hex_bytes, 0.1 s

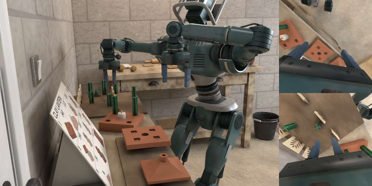R -173 313 1513, -1 100 -1, 94 0 -34, 38. L 140 233 1101, 0 100 0, 65 0 -76, 110. Base. Camera 479, -1 24 97, 100 3 0

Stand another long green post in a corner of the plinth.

8B77037FF8097FD817A85800800800800800800000800800800
